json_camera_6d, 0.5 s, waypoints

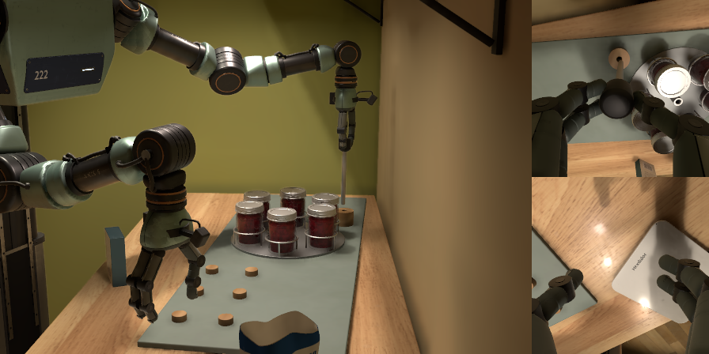R -146 188 1076, 0 97 23, -62 18 -76, 78, tips 0 -48 145, 12 47 147, -12 47 146. L 211 -94 1891, 0 97 23, -29 22 -93, 23, tips 0 19 144, 12 -22 146, -12 -21 146. Base. Camera 587, -1 -97 -23
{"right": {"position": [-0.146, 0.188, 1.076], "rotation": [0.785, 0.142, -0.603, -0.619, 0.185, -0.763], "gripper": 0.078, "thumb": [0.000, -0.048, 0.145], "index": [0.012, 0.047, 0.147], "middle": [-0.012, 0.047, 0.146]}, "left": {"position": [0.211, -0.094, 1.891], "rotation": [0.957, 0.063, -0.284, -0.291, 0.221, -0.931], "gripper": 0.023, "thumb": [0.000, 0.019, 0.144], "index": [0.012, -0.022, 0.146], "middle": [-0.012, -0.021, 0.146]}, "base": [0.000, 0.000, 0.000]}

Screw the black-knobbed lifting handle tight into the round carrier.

{"right": {"position": [-0.147, 0.187, 1.077], "rotation": [0.785, 0.142, -0.603, -0.619, 0.185, -0.763], "gripper": 0.078, "thumb": [0.000, -0.048, 0.145], "index": [0.012, 0.047, 0.147], "middle": [-0.012, 0.047, 0.146]}, "left": {"position": [0.097, -0.093, 1.806], "rotation": [0.960, -0.068, 0.273, 0.281, 0.221, -0.934], "gripper": 0.008, "thumb": [0.000, -0.005, 0.132], "index": [0.012, -0.001, 0.139], "middle": [-0.012, 0.000, 0.138]}, "base": [0.000, 0.000, -0.001]}
